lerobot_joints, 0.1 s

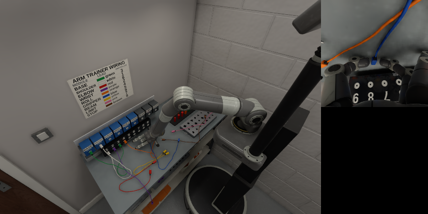R joints -50 69 -14 95 -121 12 81, 613 325 7, 50 0 -86, 16 98 9, 24, tips 0 -25 156, 30 124 158, 0 23 160, -30 123 159. Torso joints 965. Base. Camera -53 759 1084, 56 -49 -67, -68 -74 -2
{"j1.pos": -49.5, "j2.pos": 69.1, "j3.pos": -13.7, "j4.pos": 95.0, "j5.pos": -121.2, "j6.pos": 11.8, "j7.pos": 81.4, "grip.pos": 16, "thumb_x.pos": 0.0, "thumb_y.pos": -24.7, "thumb_z.pos": 156.2, "index_x.pos": 30.3, "index_y.pos": 123.6, "index_z.pos": 158.0, "middle_x.pos": 0.0, "middle_y.pos": 23.1, "middle_z.pos": 160.1, "ring_x.pos": -30.3, "ring_y.pos": 122.7, "ring_z.pos": 158.8, "t1.pos": 964.7, "forward.pos": 0.0, "left.pos": 0.0, "turn_left.pos": 0.0}

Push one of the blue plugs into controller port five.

{"j1.pos": -48.9, "j2.pos": 69.5, "j3.pos": -12.9, "j4.pos": 94.8, "j5.pos": -122.1, "j6.pos": 12.3, "j7.pos": 81.7, "grip.pos": 16, "thumb_x.pos": 0.0, "thumb_y.pos": -24.1, "thumb_z.pos": 158.7, "index_x.pos": 30.3, "index_y.pos": 125.3, "index_z.pos": 157.3, "middle_x.pos": 0.0, "middle_y.pos": 20.7, "middle_z.pos": 160.1, "ring_x.pos": -30.3, "ring_y.pos": 125.4, "ring_z.pos": 157.1, "t1.pos": 964.3, "forward.pos": 0.0, "left.pos": 0.0, "turn_left.pos": 0.0}
